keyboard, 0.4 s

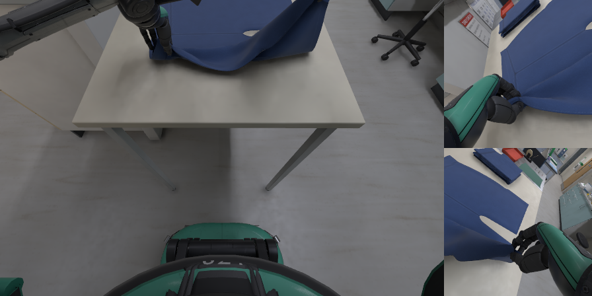R 205 189 448, 0 100 -1, 0 1 100, 1, tips 18 42 123, 27 57 125, 5 59 125, -13 52 122, -28 53 110. L -145 321 448, -2 100 4, 17 4 -99, 0, tips 17 -48 120, 20 -60 125, 3 -56 124, -12 -53 122, -27 -56 109. Base. Head 0 50. Camera 354, 0 90 44, 100 0 0

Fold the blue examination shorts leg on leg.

R> a1 r3 w5 x1 L> a4 r15 w6 e2 index 0 1 -1
